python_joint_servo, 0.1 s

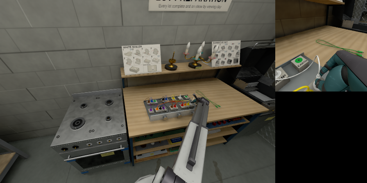R joints 50 82 242 19 -36 23, 661 -616 71, 54 18 -82, 31 -95 0, 0, tips 15 41 121, 17 61 122, 7 32 70, -8 29 64, -17 31 57. Torso joints 692. Base. Camera 38 149 826, 77 -18 -61, -23 -97 0
arm.servo_j([0.874, 1.427, 0.242, 0.336, -0.621, 0.401])
arm.gripper.move(0.000)
arm.move_thumb(0.015, 0.041, 0.121)
arm.move_index(0.017, 0.061, 0.122)
arm.move_middle(0.007, 0.032, 0.070)
arm.move_ring(-0.008, 0.029, 0.064)
arm.move_little(-0.017, 0.031, 0.057)
torso.move(0.692)
base.move(0.000, 0.000, 0.000)

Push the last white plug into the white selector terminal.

arm.servo_j([0.875, 1.423, 0.241, 0.339, -0.618, 0.398])
arm.move_thumb(0.020, 0.070, 0.105)
arm.move_index(0.021, 0.031, 0.109)
arm.move_ring(-0.008, 0.029, 0.063)
arm.move_little(-0.017, 0.031, 0.058)
